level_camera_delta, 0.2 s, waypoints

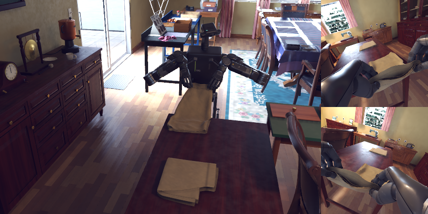R 228 840 2084, 36 89 -27, -20 -21 -96, 0, tips 17 41 123, 24 55 126, 4 55 125, -13 48 121, -28 50 110. L 362 840 2055, -44 89 -10, 20 21 96, 0, tips 18 -41 123, 25 -57 126, 5 -55 126, -12 -50 122, -28 -52 109. Base. Camera 1026, 0 44 90, 100 0 0

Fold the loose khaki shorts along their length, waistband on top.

R500467505511500498500t503529485i496481492m501490496r500500500l500500500 L501467505511501498499t501471485i495518492m500510495r500499500l500500500 B500500500
